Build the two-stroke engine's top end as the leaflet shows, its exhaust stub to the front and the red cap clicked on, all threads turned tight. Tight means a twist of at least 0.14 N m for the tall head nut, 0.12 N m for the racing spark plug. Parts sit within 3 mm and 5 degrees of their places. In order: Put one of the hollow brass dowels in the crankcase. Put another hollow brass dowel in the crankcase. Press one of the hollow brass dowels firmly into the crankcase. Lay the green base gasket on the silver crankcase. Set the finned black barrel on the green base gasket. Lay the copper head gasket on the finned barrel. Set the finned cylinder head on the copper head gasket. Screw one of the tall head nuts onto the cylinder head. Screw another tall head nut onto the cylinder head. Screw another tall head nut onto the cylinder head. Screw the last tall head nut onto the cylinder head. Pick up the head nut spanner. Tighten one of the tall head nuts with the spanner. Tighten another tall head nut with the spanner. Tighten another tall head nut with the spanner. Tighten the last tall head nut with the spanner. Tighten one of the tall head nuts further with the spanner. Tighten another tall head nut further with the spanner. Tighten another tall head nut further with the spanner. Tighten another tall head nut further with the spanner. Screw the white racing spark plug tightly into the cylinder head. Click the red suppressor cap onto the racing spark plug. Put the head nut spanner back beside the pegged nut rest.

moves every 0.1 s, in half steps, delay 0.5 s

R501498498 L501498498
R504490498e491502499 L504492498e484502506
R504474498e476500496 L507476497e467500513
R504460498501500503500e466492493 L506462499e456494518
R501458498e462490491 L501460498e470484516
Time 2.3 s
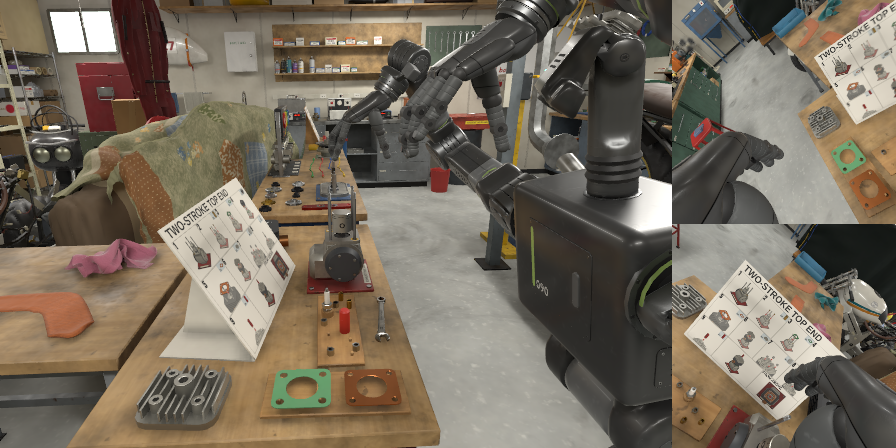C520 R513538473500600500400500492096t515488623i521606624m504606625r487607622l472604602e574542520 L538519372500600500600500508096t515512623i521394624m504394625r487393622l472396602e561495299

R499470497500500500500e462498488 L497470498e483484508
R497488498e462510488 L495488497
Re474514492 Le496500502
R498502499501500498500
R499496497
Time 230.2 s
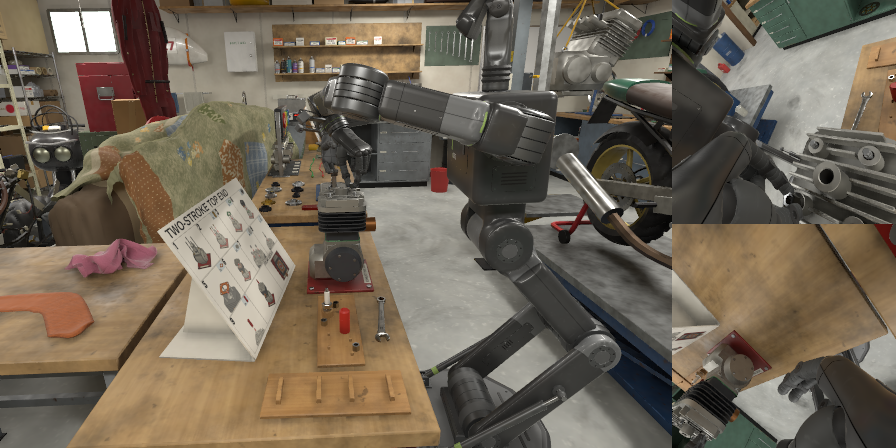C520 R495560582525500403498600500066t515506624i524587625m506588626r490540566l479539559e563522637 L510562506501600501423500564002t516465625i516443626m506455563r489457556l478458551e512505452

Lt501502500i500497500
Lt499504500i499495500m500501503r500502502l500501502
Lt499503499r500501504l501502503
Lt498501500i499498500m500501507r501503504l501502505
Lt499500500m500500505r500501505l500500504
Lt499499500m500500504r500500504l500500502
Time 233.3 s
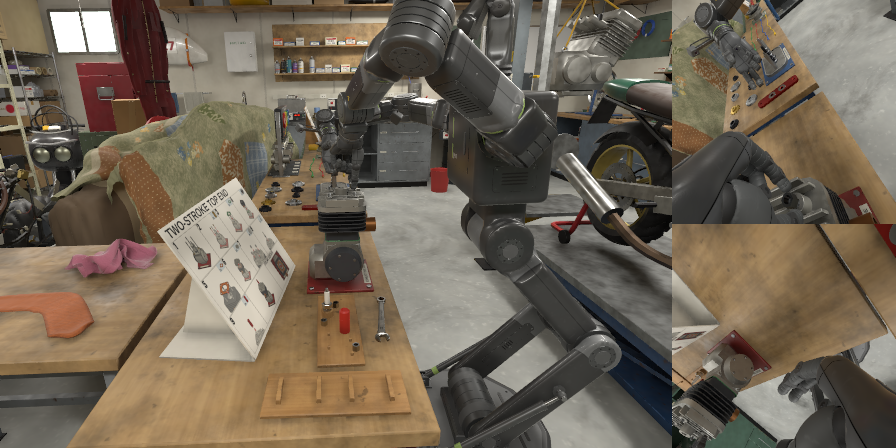C520 R495559582525500403498600499066t515506624i524587625m506588626r490540566l479539559e562522637 L510562506500600499521499402009t515470625i515436626m506456574r490460566l478461560e533482414

L503498499500478500500e540440566
L501498498500478500500
L499498497500478500500e547446580
L498498496501480503500e548454579
L506502499498480499500e514486529
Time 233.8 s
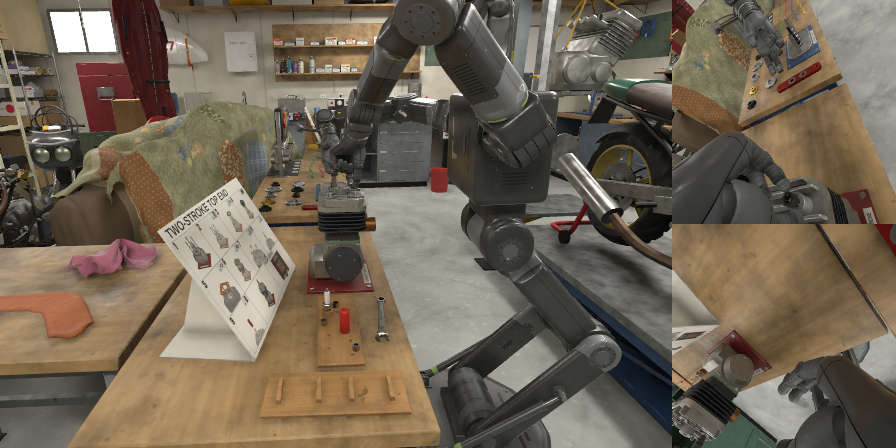C520 R495559582525500403498600500066t515506624i524587625m506588626r490540566l479539559e562522637 L510562506500600500539500408009t515470625i515436626m506456574r490460566l478461560e539471421

L507502497499476497500e458542437
L502498497501472498500e438564407
L494496491502470501500e453554434
L496496495501470503500e476526481
L502498501500470500500e481518496
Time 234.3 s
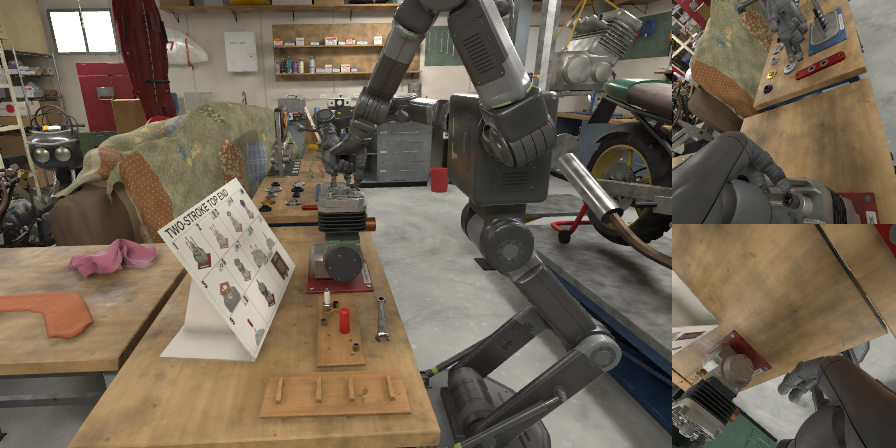C520 R495560582525500403498600500066t515506624i524587625m506588626r490540566l479539559e562522637 L509562506499600500554500416009t515470625i515436626m506456574r490460566l478461560e549458438

L502496504500472500500e481516499
L503498499500472500500
L502498497502470501500
L502500497500446500500
L501500498500412500500e485492575
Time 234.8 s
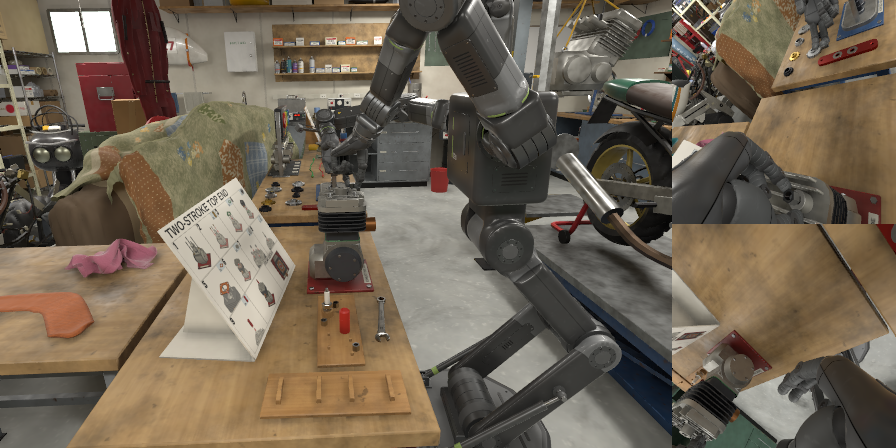C520 R495559582525500403498600500066t515506624i524587625m506588626r490540566l479539559e562522637 L509562505500600500571500430009t515470625i515436626m506456574r490460566l478461560e541467426

L500498500500386500500e465510590
L502498501500374500500
L501498498500372500500
L502500497500374500500
L504500498500374500500e463546579
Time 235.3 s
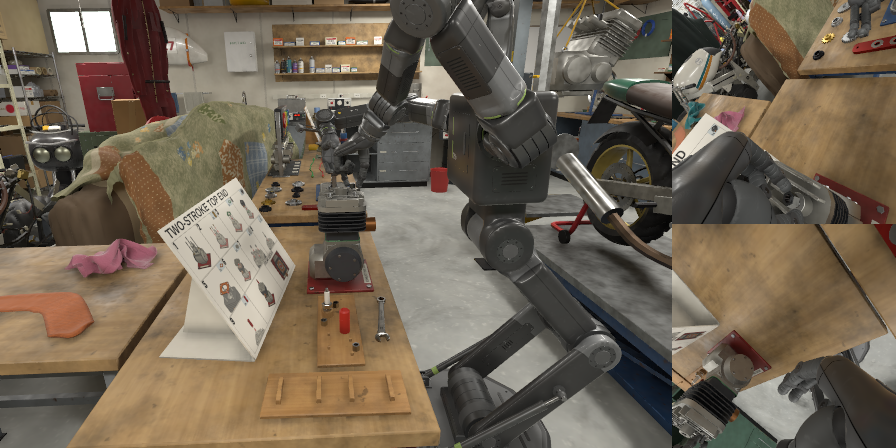C520 R495559582525500403498600500066t515506624i524587625m506588626r490540566l479539559e562522637 L510562506500600500588500452009t515470625i515436626m506456574r490460566l478461560e538468429

L504500498500374500500t500498500i500502500e433588549
L502500497498388499500e424606523
L501500496498404499500t500499500e439594514
L502500497498418499500e489524531
L502500497500436500500t500495500i501506500e532462546
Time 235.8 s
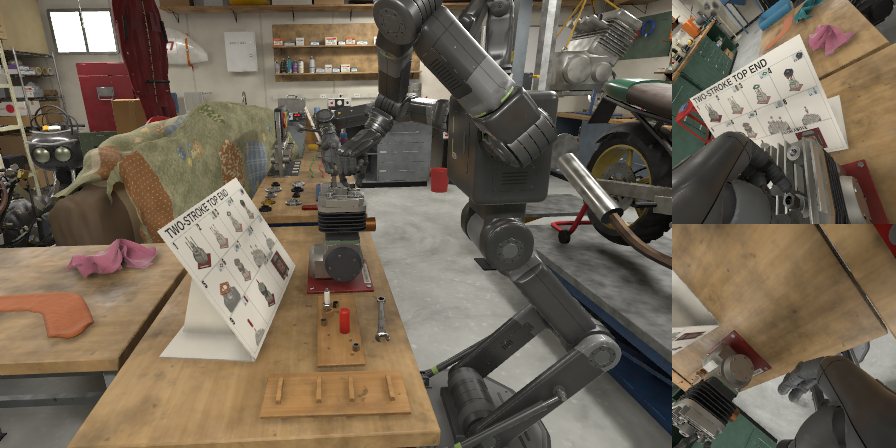C520 R495560582525500403498600500066t515506624i524587625m506588626r490540566l479539559e562522637 L509562506500600501588500547009t515470625i515436626m506456574r490460566l478461560e533469452

L501498498502464501500
L501498498502486501500t500499500i501507500
Lt500497499i500504499e504498505
L499500494500522500500t500492497i501510496m500500499r500500498l501500499e494506491
L501500496500566500500t501485495i502514494m500500497r500500497l501500497e473532465
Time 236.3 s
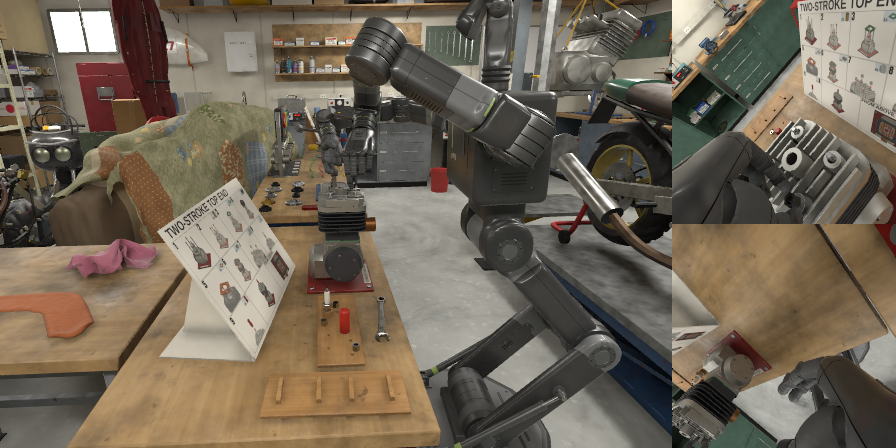C520 R495560582525500403498600500066t515506624i524587625m506588626r490540566l479539559e562522637 L510562506500600499521500598007t515469625i515438626m506456574r490460566l478461560e521486459

L501500498500604500500t502483494i503515494r500500497e467536441
L501500498500620500500m500500497r500500497l501500497
L501498498500624500500t502485495m500500497r500500497
L501498498500626500500m500500497r500500497l501499498e495506412
L501498498500626500500m500500497r500500497l500500498
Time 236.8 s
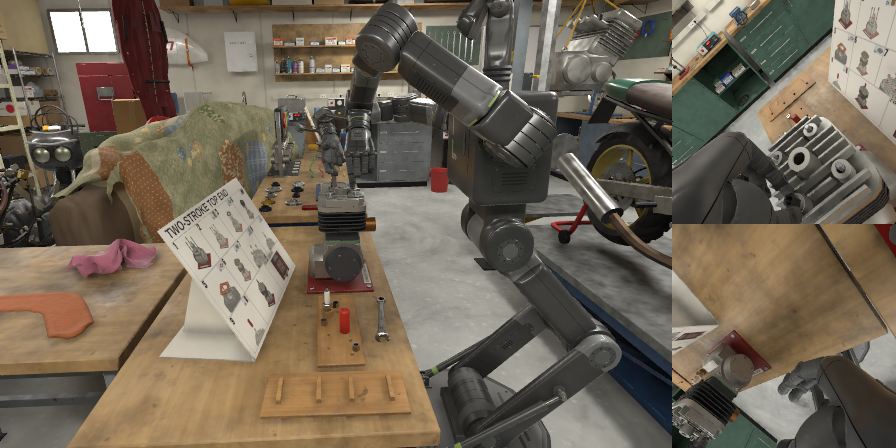C520 R495560582525500403498600500066t515506624i524587625m506588626r490540566l479539559e562522637 L510562505500600500508500600003t515467625i516443626m506456574r490460566l479461559e525480463

L503498499500626500500
L504498498500626500500m500500497r500499497l500500498e511528374
L504498498501628498500
L504498498501622498500m500500497l500499498e526542377
L504498498502612501500
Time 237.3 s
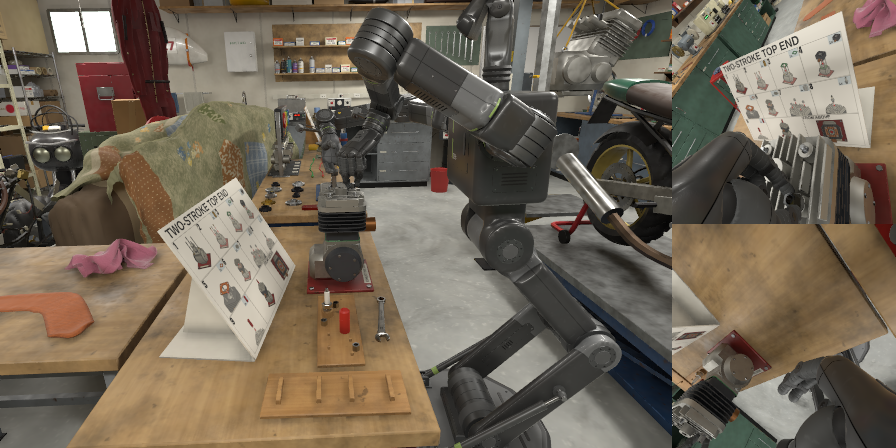C520 R495559582525500403498600500066t515506624i524587625m506588626r490540566l479539559e562522637 L509562505500600500585500553001t515466624i517443626m506456569r490460561l479461555e521485447

L504498498502602501500m500499498r499499499l500499499
L504498498501594498500
L504498498501588498500
L504498498501584498500t502488496r500498499l500499500
L504498498501586498500e478584493
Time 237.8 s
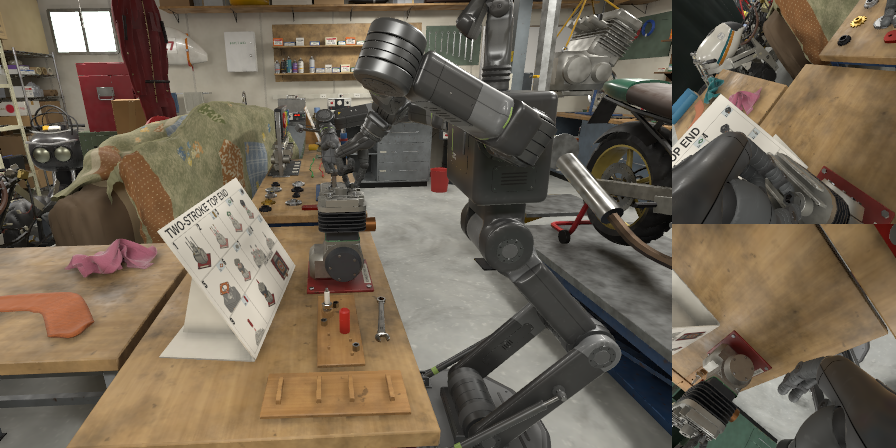C520 R495560582525500403498600500066t515506624i524587625m506588626r490540566l479539559e562522637 L509562506500600499589499455000t515464624i517442626m506456565r490459557l479460552e524493418

L504498498499592497500e466612508
L505498496499600497500e460616526
L505498496499610497500
L505498496498620496500
L505498496498626496500e454528595
